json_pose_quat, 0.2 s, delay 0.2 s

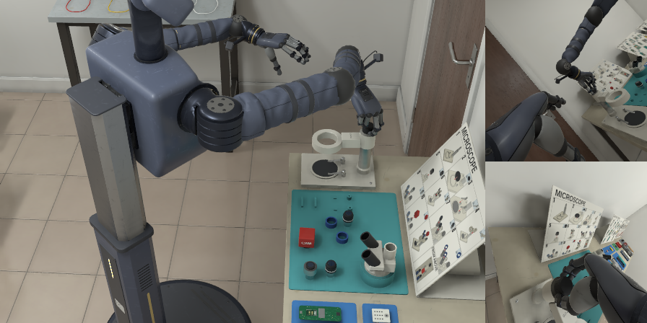R 634 -219 968, 1 1 -100, -18 -98 -1, 29, tips 16 23 125, 24 68 126, 6 67 126, -10 43 56, -22 42 51. L 629 108 1031, 22 -61 -76, -19 74 -65, 96, tips 15 12 123, 21 -106 124, 4 -106 125, -13 -107 122, -28 -104 102. Base. Camera -678 -1184 2255, 48 57 -66, 75 -66 -3
{"right": {"position": [0.634, -0.219, 0.968], "rotation": [0.006, -0.996, 0.091, -0.006], "gripper": 0.029, "thumb": [0.016, 0.023, 0.125], "index": [0.024, 0.068, 0.126], "middle": [0.006, 0.067, 0.126], "ring": [-0.010, 0.043, 0.056], "little": [-0.022, 0.042, 0.051]}, "left": {"position": [0.629, 0.108, 1.031], "rotation": [0.071, -0.131, 0.930, -0.337], "gripper": 0.096, "thumb": [0.015, 0.012, 0.123], "index": [0.021, -0.106, 0.124], "middle": [0.004, -0.106, 0.125], "ring": [-0.013, -0.107, 0.122], "little": [-0.028, -0.104, 0.102]}, "base": [0.000, 0.000, 0.000]}

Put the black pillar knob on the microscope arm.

{"right": {"position": [0.634, -0.217, 0.967], "rotation": [0.004, -0.999, -0.036, -0.004], "gripper": 0.039, "thumb": [0.016, 0.018, 0.125], "index": [0.025, 0.073, 0.126], "middle": [0.006, 0.073, 0.126], "ring": [-0.010, 0.043, 0.055], "little": [-0.021, 0.042, 0.051]}, "base": [0.000, 0.000, 0.001]}
